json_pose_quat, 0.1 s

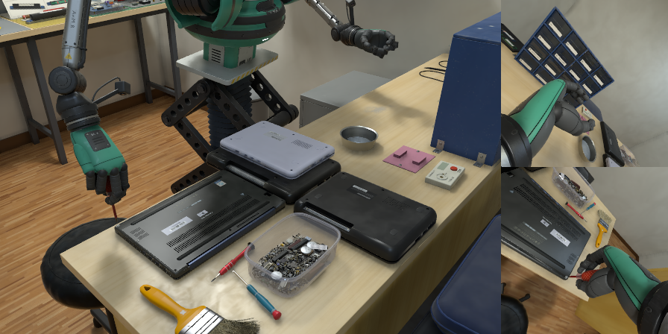R 137 -637 98, -17 -5 -98, 97 -20 -16, 10, tips 16 33 124, 24 58 125, 6 56 125, -10 43 56, -22 42 51. L 363 211 207, 37 -93 -2, -93 -36 -3, 42, tips 15 -18 124, 23 -75 126, 6 -75 125, -10 -40 66, -21 -39 60. Base. Camera 764 -1092 584, -47 72 -51, 84 54 -2
{"right": {"position": [0.137, -0.637, 0.098], "rotation": [0.037, -0.770, -0.632, 0.082], "gripper": 0.010, "thumb": [0.016, 0.033, 0.124], "index": [0.024, 0.058, 0.125], "middle": [0.006, 0.056, 0.125], "ring": [-0.010, 0.043, 0.056], "little": [-0.022, 0.042, 0.051]}, "left": {"position": [0.363, 0.211, 0.207], "rotation": [0.385, 0.584, -0.412, 0.584], "gripper": 0.042, "thumb": [0.015, -0.018, 0.124], "index": [0.023, -0.075, 0.126], "middle": [0.006, -0.075, 0.125], "ring": [-0.010, -0.040, 0.066], "little": [-0.021, -0.039, 0.060]}, "base": [0.000, 0.000, 0.000]}

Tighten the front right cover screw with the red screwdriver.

{"right": {"position": [0.136, -0.636, 0.098], "rotation": [0.015, -0.590, -0.802, 0.089], "gripper": 0.001, "thumb": [0.018, 0.049, 0.119], "index": [0.022, 0.048, 0.121], "middle": [0.006, 0.053, 0.123], "ring": [-0.010, 0.044, 0.056], "little": [-0.021, 0.042, 0.050]}, "left": {"thumb": [0.015, -0.018, 0.125], "ring": [-0.010, -0.041, 0.066]}}
